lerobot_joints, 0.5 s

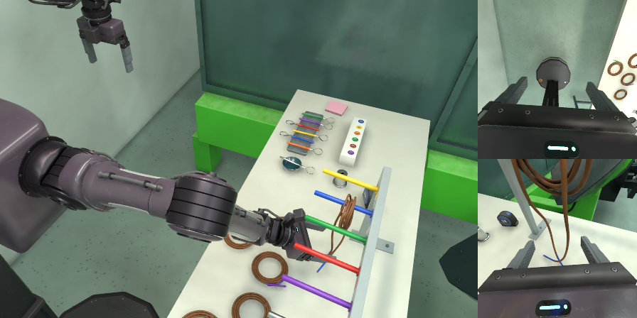R joints 18 110 -75 109 4 -51 138, 341 -698 142, 43 -77 -46, -87 -49 0, 86. L joints 164 -4 -138 89 -29 75 -166, 443 -25 463, 0 0 -100, 0 -100 0, 110. Torso joints 806. Camera -251 -710 993, 65 29 -70, 40 -92 0
{"right_j1.pos": 18.0, "right_j2.pos": 110.5, "right_j3.pos": -74.6, "right_j4.pos": 109.3, "right_j5.pos": 4.4, "right_j6.pos": -50.9, "right_j7.pos": 137.9, "right_grip.pos": 78, "left_j1.pos": 164.4, "left_j2.pos": -4.3, "left_j3.pos": -137.6, "left_j4.pos": 89.1, "left_j5.pos": -28.8, "left_j6.pos": 74.6, "left_j7.pos": -165.9, "left_grip.pos": 100, "t1.pos": 806.0}

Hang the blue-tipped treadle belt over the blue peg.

{"right_j1.pos": 17.7, "right_j2.pos": 105.3, "right_j3.pos": -72.8, "right_j4.pos": 98.5, "right_j5.pos": 6.8, "right_j6.pos": -47.5, "right_j7.pos": 134.5, "right_grip.pos": 78, "left_j1.pos": 164.5, "left_j2.pos": -4.2, "left_j3.pos": -137.6, "left_j4.pos": 89.3, "left_j5.pos": -28.8, "left_j6.pos": 74.5, "left_j7.pos": -165.9, "left_grip.pos": 100, "t1.pos": 806.0}
